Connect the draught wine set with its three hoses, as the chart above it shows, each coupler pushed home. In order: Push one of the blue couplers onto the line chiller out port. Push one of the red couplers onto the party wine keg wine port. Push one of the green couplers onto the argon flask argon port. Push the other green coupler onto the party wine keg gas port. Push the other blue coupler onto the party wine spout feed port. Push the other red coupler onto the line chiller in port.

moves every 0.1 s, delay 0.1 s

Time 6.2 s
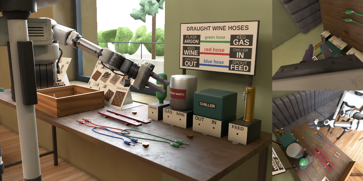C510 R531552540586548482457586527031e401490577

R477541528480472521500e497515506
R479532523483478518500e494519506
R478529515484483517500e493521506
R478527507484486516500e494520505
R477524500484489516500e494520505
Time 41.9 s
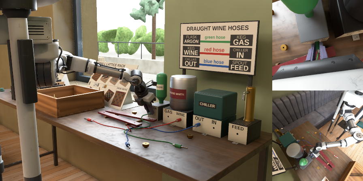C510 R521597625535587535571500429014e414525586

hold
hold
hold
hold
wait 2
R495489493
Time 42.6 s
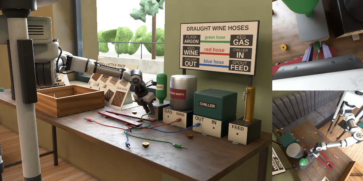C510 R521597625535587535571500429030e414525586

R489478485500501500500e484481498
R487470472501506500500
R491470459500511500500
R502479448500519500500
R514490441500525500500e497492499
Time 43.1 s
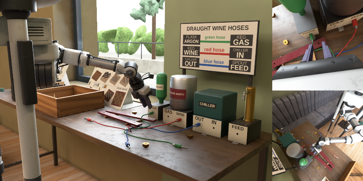C510 R517584607540587529558500419030e405516585

R521497438499528500500e507497501
R522500437499529500500e512502502
R522501437500530500500e517504502
R522501438500530500500e519506503
R522501438499529500500e523508503
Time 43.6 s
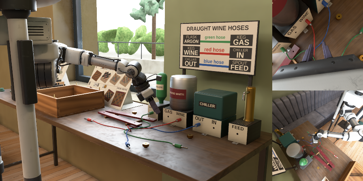C510 R528584577549587507513501401030e410516585

R522501438499529500500e528506502
R522503439500529499500e534508500
R522505440500528499500e537513499
R519510444499524500500e536515498
R515515452499520500500e534515496
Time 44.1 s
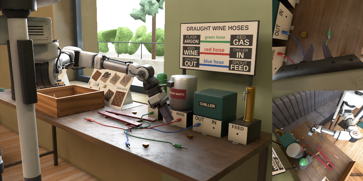C510 R540586541545587479458500409030e430522586

R510518465499514500500e526515496
R507517477500509500500e518513496
R503511488e511507499
R501505495e504502499
hold
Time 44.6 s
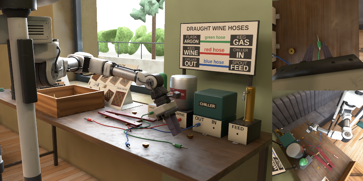C510 R544593530541587472444500417030e439527584

hold
R500500500500501500500
R500500500
hold
R500501500
R500510499
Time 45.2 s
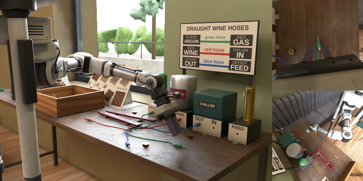C510 R544594529541587472444500417030e439527584

R501520498
R501524498
R501522499e502511499
R500516499e502507499
R500510500e500504500
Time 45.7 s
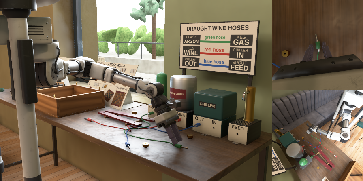C510 R544604529541587472444500417030e441533583

R499505500e500501500
hold
hold
hold
R500500500500500500470
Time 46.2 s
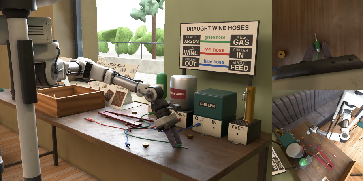C510 R544606529541587472444500417030e441533583

hold
hold
hold
hold
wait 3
R500493501
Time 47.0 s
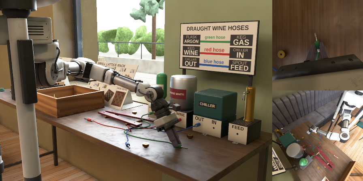C510 R544606529541587472444500417015e441533583

R500480501
R498467508500495500500
R494460519500488500500e482474505
R489466532500480500500e474474505
R484483544500472500500e469480504
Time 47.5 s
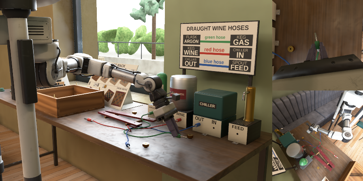C510 R543593533544587476451500413015e436526585

R481497550500467500500e468489503
R481501552500466500500e470493502
R481502553500465500500e474497501
R480503553500465500500e479500500
R481502553500465500500e483500500
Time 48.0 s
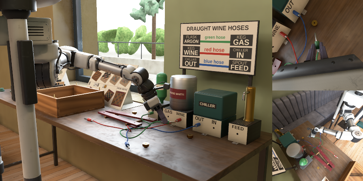C510 R532589562550586507515500401015e418520586

R481503553500466500500e487502500
R485506552500468501500e496505500
R493510550501473501500e505507500
R502513542501481500500e511511501
R509512532500489500500e513511502
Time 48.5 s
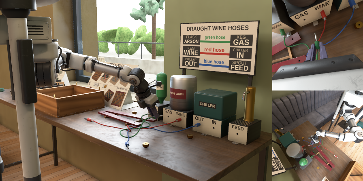C510 R525593590538587533565500424015e416524586

R510511520500495500500e513509501
R509510511e510507500
R506504506
R502502502500500500500
R501500500
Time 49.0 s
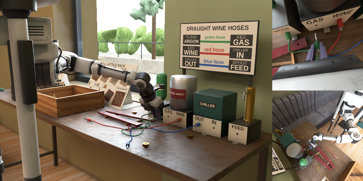C510 R529597598535587535571500429015e420526586

hold
R500500500
hold
hold
R506500501
R511501502
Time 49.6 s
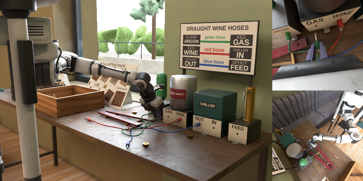C510 R529597598535587535571500429015e421527586

R511501504500500501500
R510500506
R509500508
R509500509
R510500510e509500499
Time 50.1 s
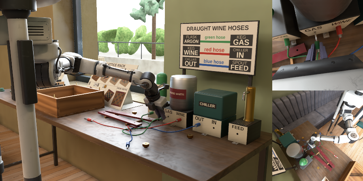C510 R534597601535587535571500429015e426528586

R511500511e509499499
R510501510e508500499
R509501509
R508500508
R507501508
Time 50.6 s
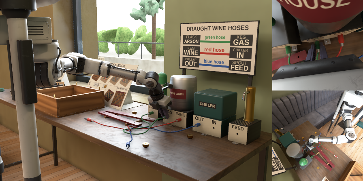C510 R540597606535587535571500429015e431528586

R507500508
hold
hold
R503500504
R500500501
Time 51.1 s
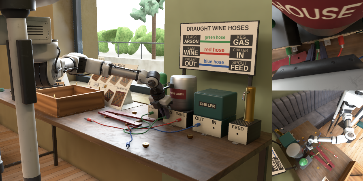C510 R540597606533588534571500429015e432528585

R499500500
R498500499
hold
hold
R499500500500500500516
R500500500
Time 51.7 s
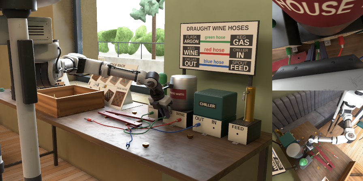C510 R540597606535587535571500429015e431528586

hold
hold
hold
R500500500
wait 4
R494490494
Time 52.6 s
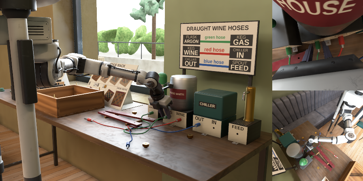C510 R540597606535587535571500429031e431528586

R487480487500501500500
R480471478500507500500
R476470471500514500500e467476501
R476478468500523500500e464479499
R478489467499530500500e463490498
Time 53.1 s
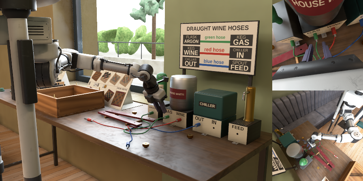C510 R532586597538587532563500422031e420521586

R480496467499533500500
R482499469499533500500
R483501469499533500500
R483501470499534500500
R483501471499534500500e482509497
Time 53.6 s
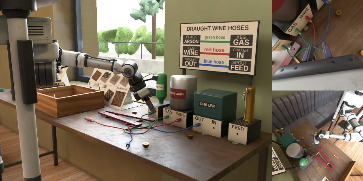C510 R520584578549587502504500400031e401521585

R483500471499533499500
R483500470500533499500
R482500470500533500500
R482501470500534500500e500510500
R483501471500534500500
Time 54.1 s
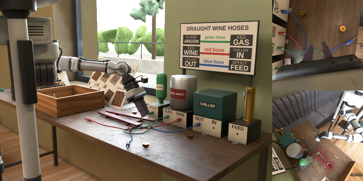C510 R512584564543587475450500413031e396527584

R483500471500533500500
R482500471499533500500e510509501
R481503470499533500500e513505502
R482506470500533500500
R482511470500530500500
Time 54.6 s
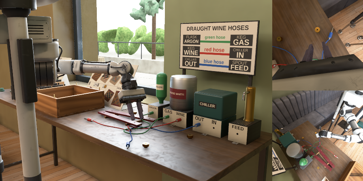C510 R502584548521586454409501459031e400531584

R483514472500526500500
R485517477500520501500
R489516483500513501500
R494511491500507500500e505503500
R498505497e502499500
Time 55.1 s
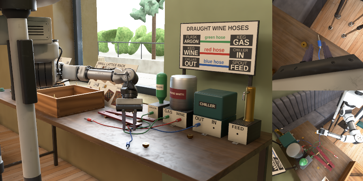C510 R493593534499587450400500502031e406537585

hold
R500501500
hold
R500500500
R500501500
